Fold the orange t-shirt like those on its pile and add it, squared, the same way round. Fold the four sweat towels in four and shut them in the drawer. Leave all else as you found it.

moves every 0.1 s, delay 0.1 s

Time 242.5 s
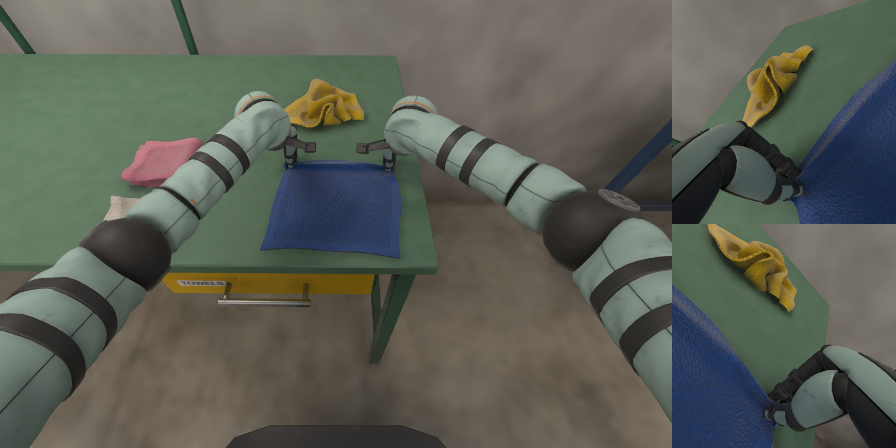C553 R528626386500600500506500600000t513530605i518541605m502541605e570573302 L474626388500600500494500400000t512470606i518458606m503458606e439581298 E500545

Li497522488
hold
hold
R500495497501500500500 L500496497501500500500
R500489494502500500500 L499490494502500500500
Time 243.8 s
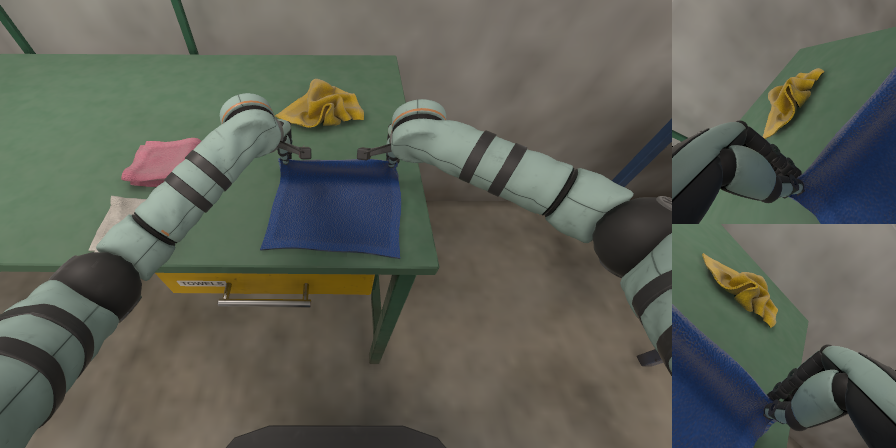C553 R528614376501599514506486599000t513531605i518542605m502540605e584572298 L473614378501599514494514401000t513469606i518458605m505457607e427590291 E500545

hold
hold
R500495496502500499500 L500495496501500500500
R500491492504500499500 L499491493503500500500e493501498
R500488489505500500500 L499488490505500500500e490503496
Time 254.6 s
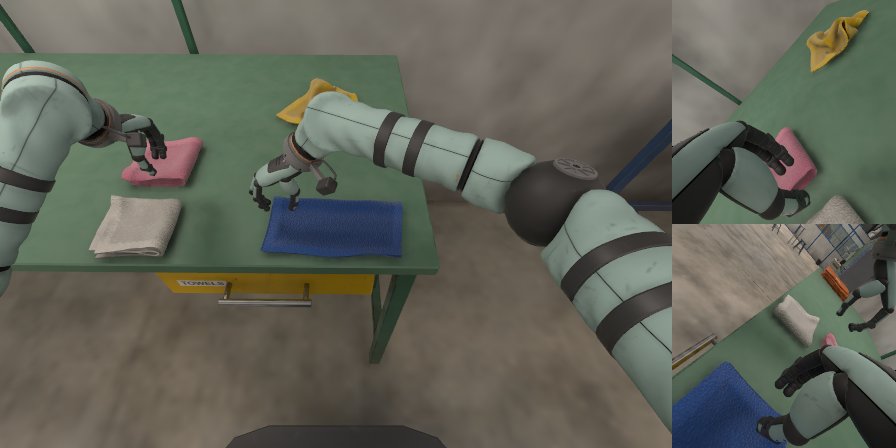C553 R474613345500600500400500506033t513517605i517562606m504563605e557565305 L420598357500600500501500400028t513481605i518440605m503440605e393587273 E500545

R500503497
R499508496500499500500
R498512496500498500500
R498514497
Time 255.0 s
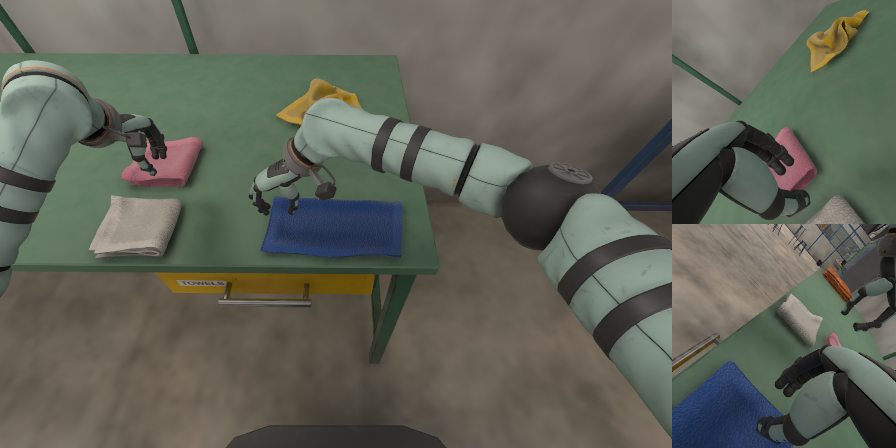C553 R473617344500600500400500505033t513517605i517562606m504563605e556567304 L420598357500600500501500400028t513481605i518440605m503440605e393587273 E500545

R499515498500499500500
R500514498
R500512498
R501510498
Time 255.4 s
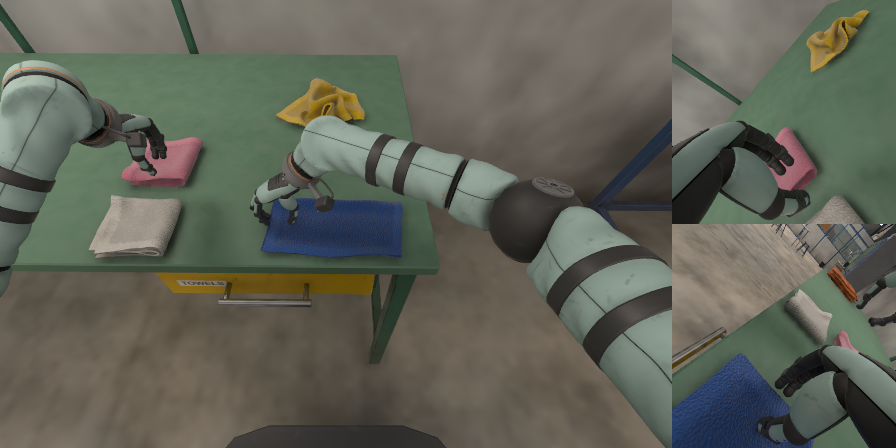C553 R472624344500600500400500504033t513517605i517562606m504563605e554571303 L420598357500600500501500400028t513481605i518440605m503440605e393587273 E500545

R501505499
hold
hold
hold
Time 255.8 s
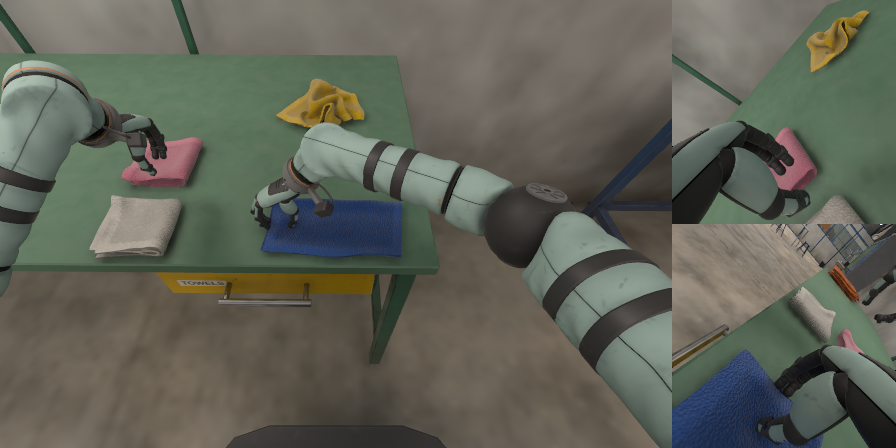C553 R472625344501600500400501504033t513516604i517562606m504563605e553572303 L420598357500600500501500400028t513481605i518440605m503440605e393587273 E500545

R502500499t500505500i500494500m500496500
R503500499
R504500499i500494500m500496500
Rt500505500i500494500m500496501
R503500499t500505500i500494500m500496501
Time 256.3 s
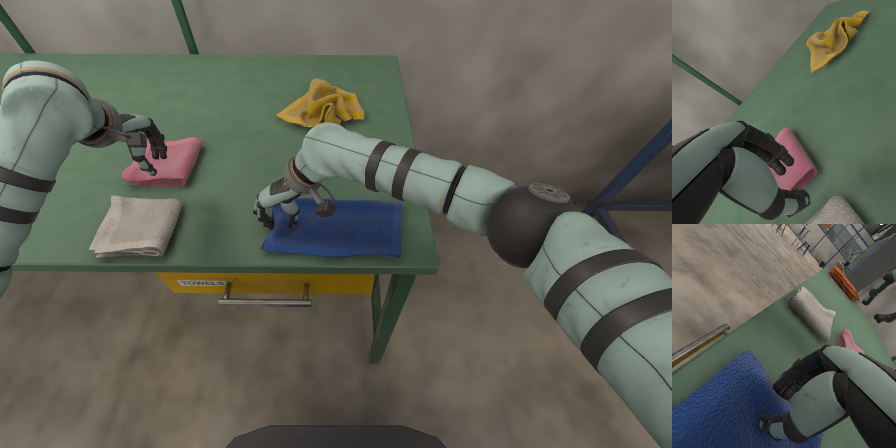C553 R473625344501600500400501504025t513520605i517556606m504558605e554572303 L420598357500600500501500400028t513481605i518440605m503440605e393587273 E500545

R503500499i500493500m500495500
R503500499t500505500i500493500m500494500
R503500499t500505500i500493500m500494500
R503500499t500505500i500492500m500495500
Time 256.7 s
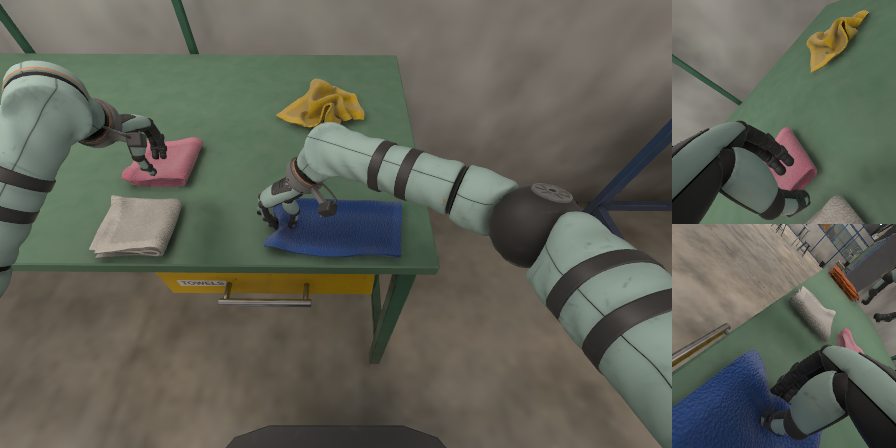C553 R474625344501600500400501504015t513523605i517549606m504552606e555572303 L420598357500600500501500400028t513481605i518440605m503440605e393587273 E500545

R503500498t500506500i500492499m500494500
R503500498t500507500i500491498m500494500
R504501499t500508499m500494499
R504501499t500503499i500496499m500493499
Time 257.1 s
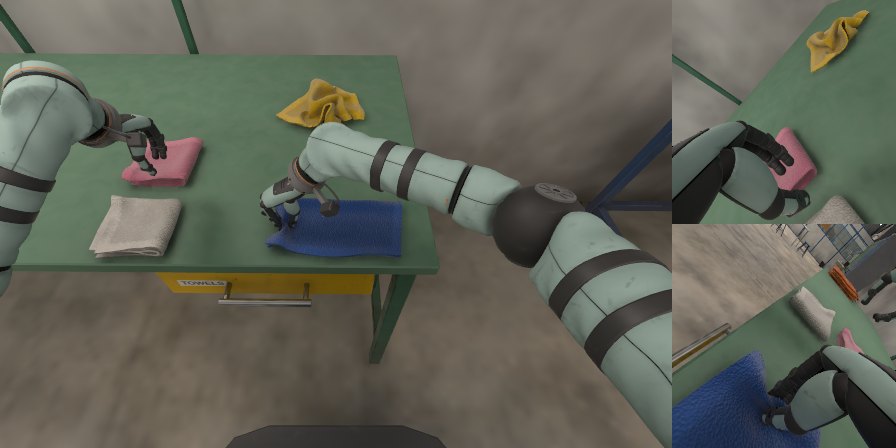C553 R474625344500600500400500504007t513526606i518545606m504546606e556572303 L420598357500600500501500400028t513481605i518440605m503440605e393587273 E500545

R504501499m500493499
hold
Rt500505499i500496499
Rt501516496i499489496m500496497
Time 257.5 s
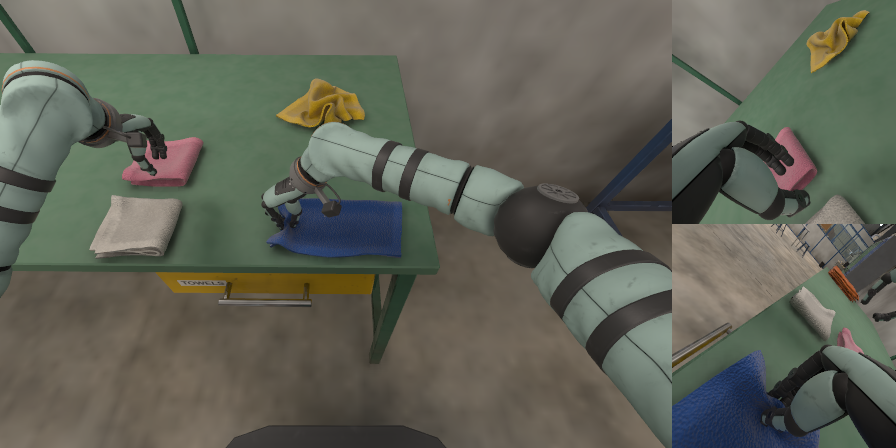C553 R475625344500600500400500504006t513524605i518544606m503543606e557572303 L420598357500600500501500400028t513481605i518440605m503440605e393587273 E500545

Rt503527490i498483492m501492495
Rt504534484i497478488m501489493
hold
Ri497479489
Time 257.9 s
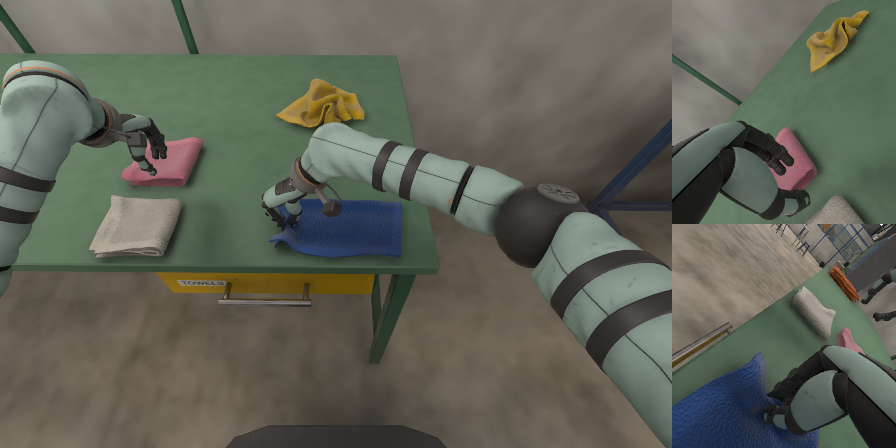C553 R475625344500600500400500504002t512527605i518542605m503542605e557572303 L420598357500600500501500400028t513481605i518440605m503440605e393587273 E500545

hold
hold
R504495499500500502500t504532485
R506489499500500503500
R509484498500500504500e513494502
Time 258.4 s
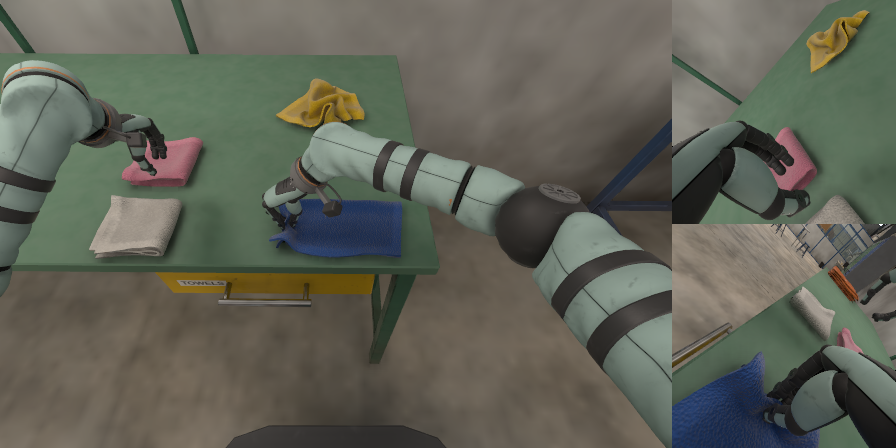C553 R476624344499600500400499504002t512527605i518542605m503542605e559572303 L420598357500600500501500400028t513481605i518440605m503440605e393587273 E500545

R512481498500500505500
R513481498500500506500
R513483498500500506500
R512486498500499505500
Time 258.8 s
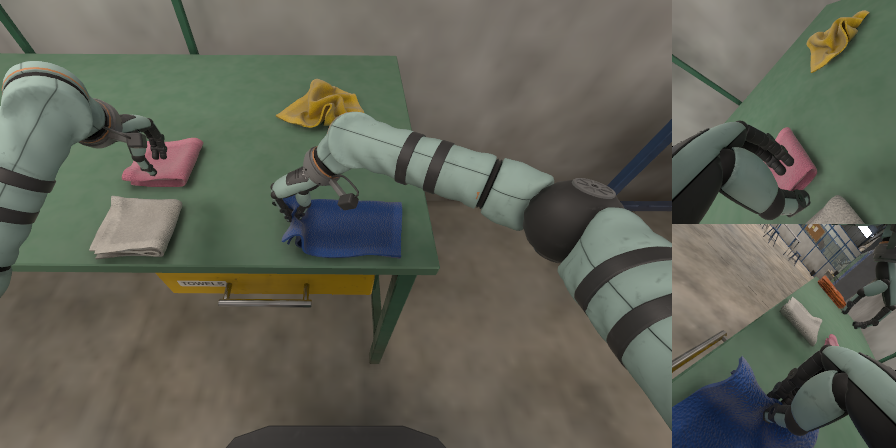C553 R480617343491600500400491504002t512528605i518542605m503542605e568570303 L420598357500600500501500400028t513481605i518440605m503440605e393587273 E500545

R510489498500499504500
R507494499500500503500
R503497499
hold
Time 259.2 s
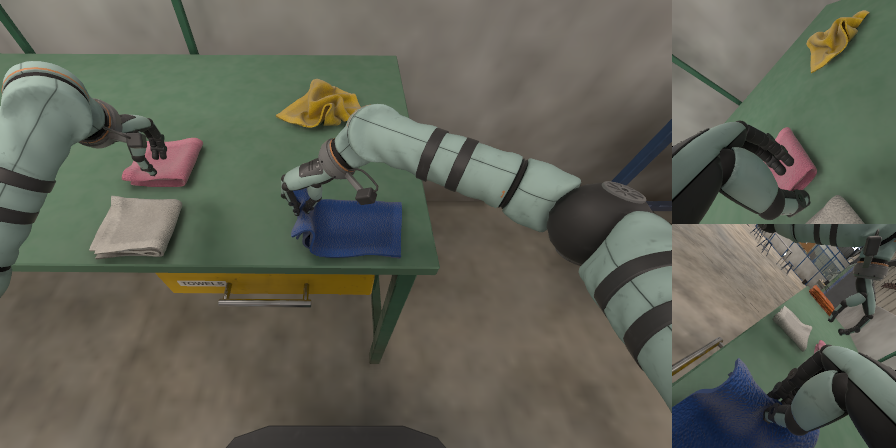C553 R483614343486599501401486504002t512528605i518542605m503542605e572571302 L420598357500600500501500400028t513481605i518440605m503440605e393587273 E500545

hold
R504495499500500501500
R508491499500500503500
R512488498500500506500
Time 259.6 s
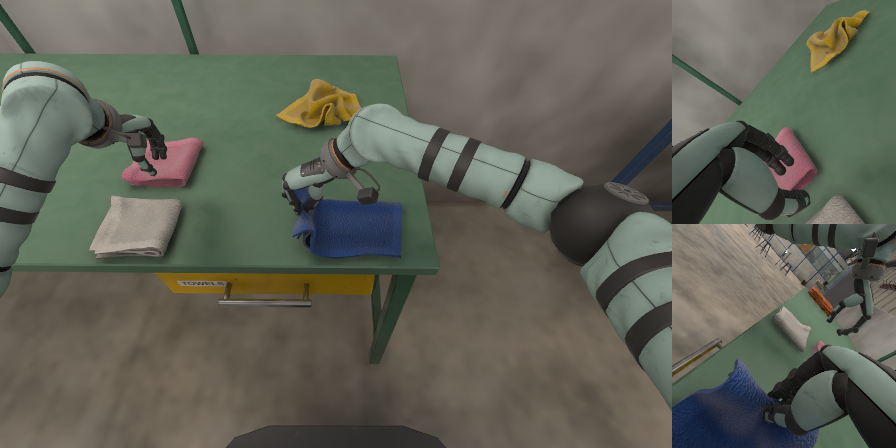C553 R484612343485599500401485504001t512528605i518542605m503542605e574570302 L420599357500600500501500400028t513481605i518440605m503440605e393587273 E500545

R515487498500500507500
R519486498501500508500
R522487498501500510500
R524488498500500512500t505532485
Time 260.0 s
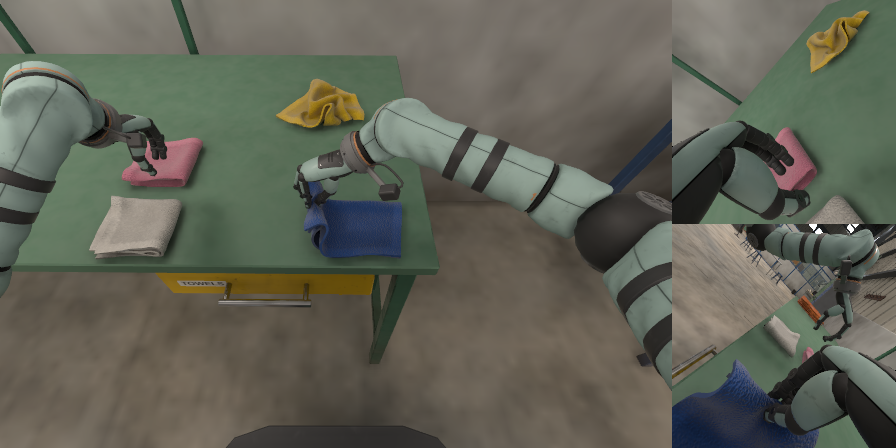C553 R491607343474596502404474503001t512528605i518542605m503542605e583573298 L420598357500600500501500400028t513481605i518440605m503440605e393587273 E500545

R526490498500500512500m502489494
R526494498500500512500i496479488
R526499497501499512500
R525505497501499512500i496478488
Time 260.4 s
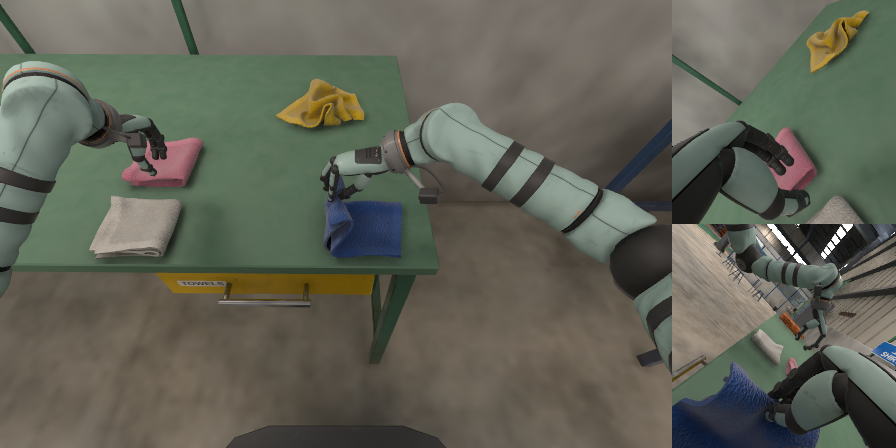C553 R501604343457590502410457503001t512529605i519542605m502542605e593580291 L420598357500600500501500400028t513481605i518440605m503440605e393587273 E500545

R524510498500500511500
R522514498500500510500
R521515498500500510500
R521515498500500510500
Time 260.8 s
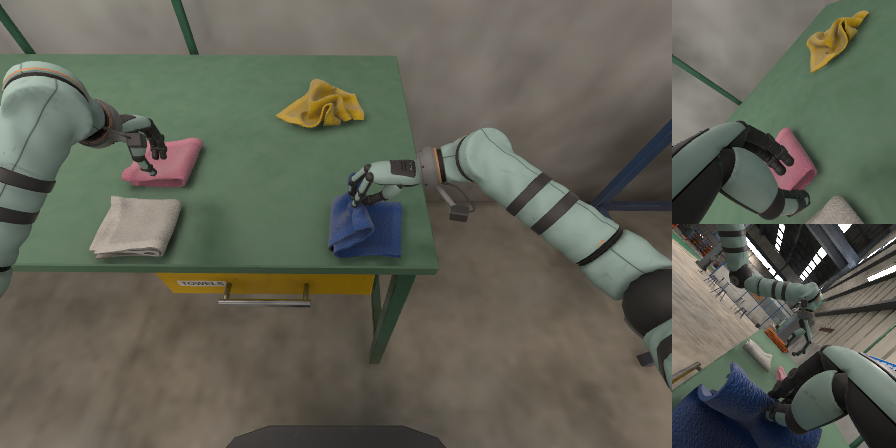C553 R511609342442582502418442503000t512529604i519542606m502542606e596590282 L420598357500600500501500400028t513481605i518440605m503440605e393587273 E500545

R519516498501500509500
R516515498501500508500
R514513498500500507500
R511511498500500505500
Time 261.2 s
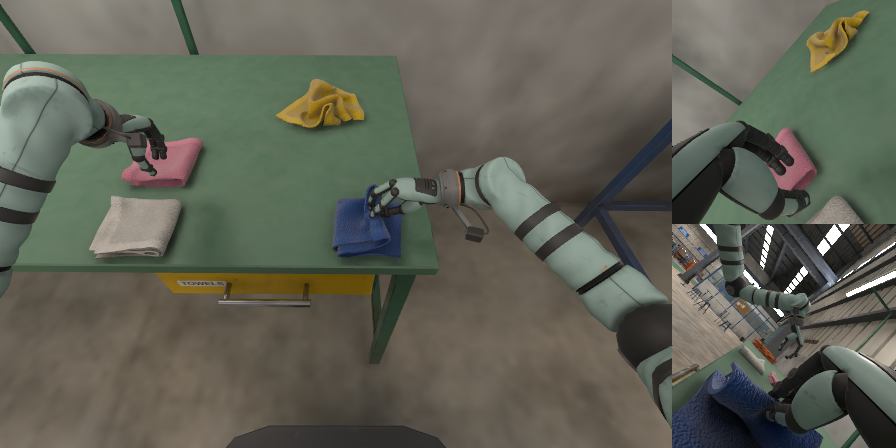C553 R519616342432573503427432502000t512529604i519542606m502542606e595597277 L420598357500600500501500400028t513481605i518440605m503440605e393587273 E500545

R508508499500500504500e492510496
R504504499
hold
hold
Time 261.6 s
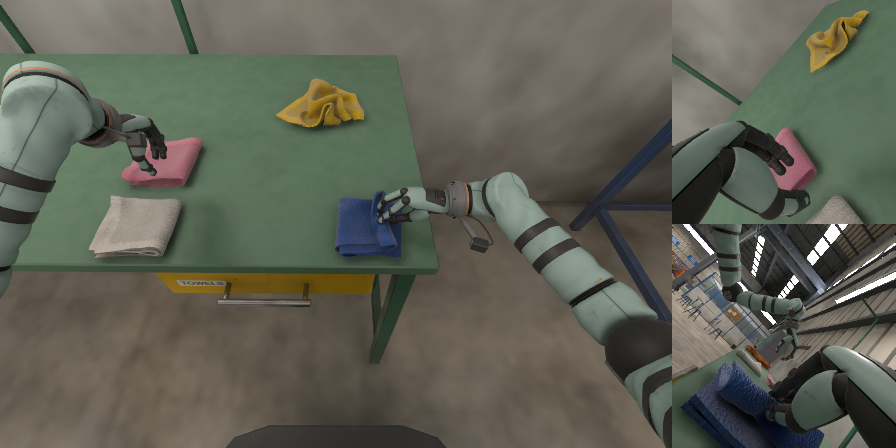C553 R522619342428570503430428503000t512529604i519542606m502542606e594599275 L420598357500600500501500400028t513481605i518440605m503440605e393587273 E500545

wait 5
R500498499t499497499i498506501m501508500
Rt497487500i498507501
Rm502508500
Rt499492500i499507501m502510501
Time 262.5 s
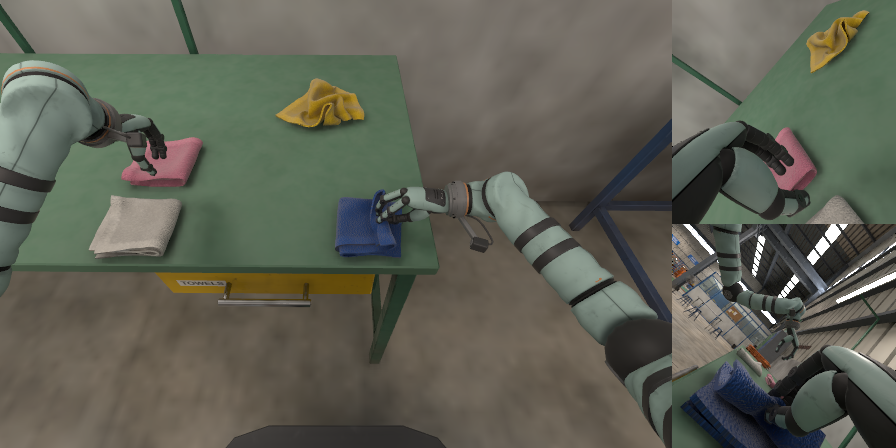C553 R521619342428570503430428503012t510523604i517547606m503548605e594599275 L420598357500600500501500400028t513481605i518440605m503440605e393587273 E500545

Ri500510501m501510501
Ri500510501m500511501
Ri500511501m500511501
Ri500512501m500512501
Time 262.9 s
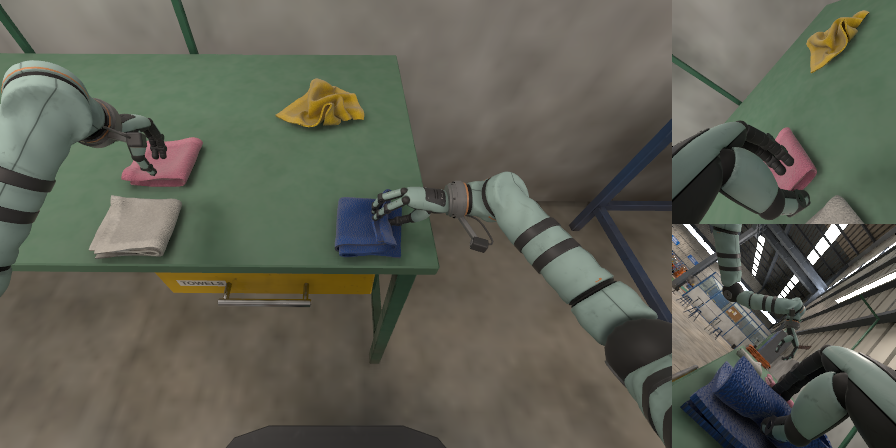C553 R521619342428570503430428503028t509518604i517557607m504560607e594599275 L420598357500600500501500400028t513481605i518440605m503440605e393587273 E500545

Ri500512500m500512500
Ri501510499m500511499
Ri501509499m500511499
Ri501511498m500511498
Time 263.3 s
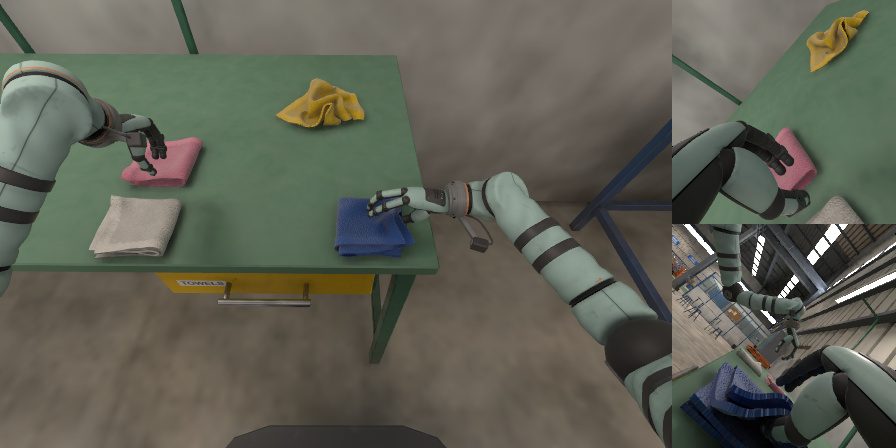C553 R521619342428570503430428503041t509518604i517570608m504573607e594599275 L420598357500600500501500400028t513481605i518440605m503440605e393587273 E500545

Ri500511498
hold
Rm500502500
hold
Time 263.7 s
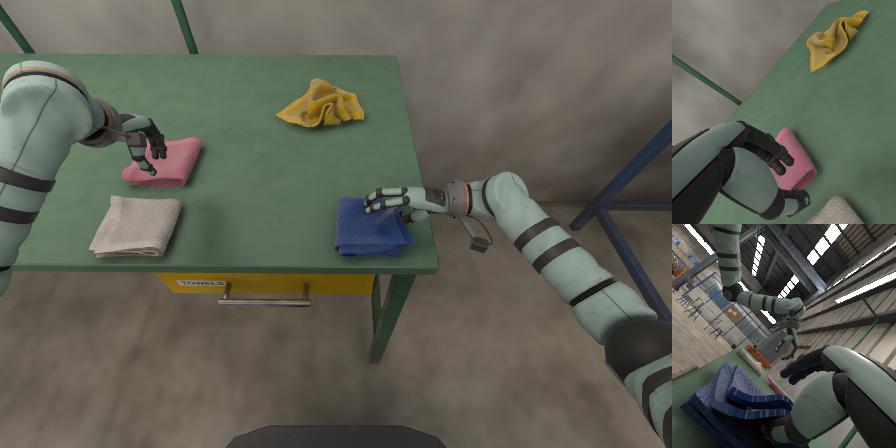C553 R521619342428570503430428503052t509518604i517582606m504583605e594599275 L420598357500600500501500400028t513481605i518440605m503440605e393587273 E500545

Ri500501500
R502499499
R508498499e497502499
R516498498e499503497
R522497498e504501496
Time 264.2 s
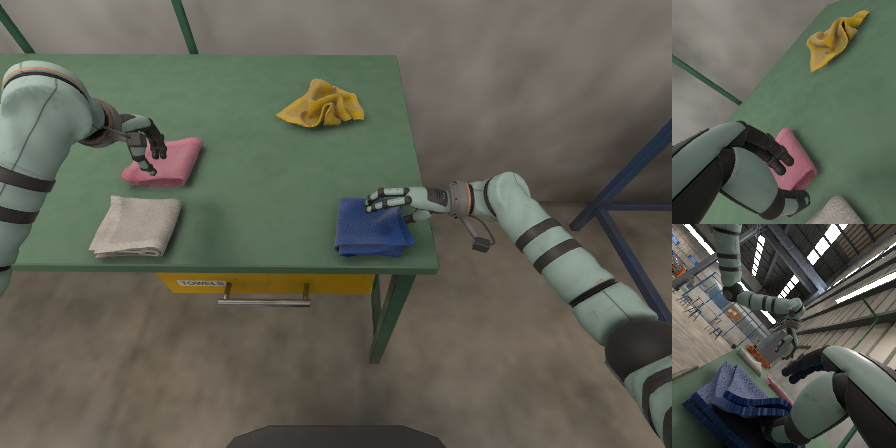C553 R524619342428570503430428503053t509518604i517583606m504583605e594600274 L420598357500600500501500400028t513481605i518440605m503440605e393587273 E500545

R525496498500500499500e505500497
R526495498500500498500e506498497
R523491498500500496500
R517484498500500492500
